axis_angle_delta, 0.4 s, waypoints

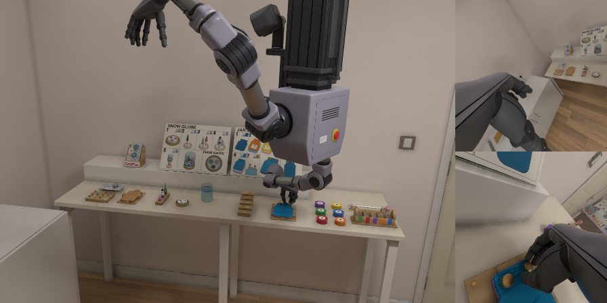R 346 -451 897, -1 0 -100, -41 -91 0, 20, tips 14 29 124, 22 64 125, 5 64 125, -12 43 56, -28 40 51. L 293 484 1753, 0 0 -100, -100 0 0, 96, tips 15 12 123, 26 -105 124, 5 -106 125, -16 -106 122, -40 -102 103. Base. Camera -720 1244 1783, 64 -71 -29, -74 -67 2

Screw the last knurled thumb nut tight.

right position: -0.1 0.0 -0.1; rotation: 0.00 -0.01 1.00 50.0; gripper: 2.1; thumb: 0.0 -0.1 0.0; index: 0.0 0.1 0.0; middle: 0.0 0.1 0.0; ring: 0.0 -0.3 0.9; little: 0.0 -0.2 0.6
left position: 0.0 0.0 0.0
base: 0.0 0.0 0.0
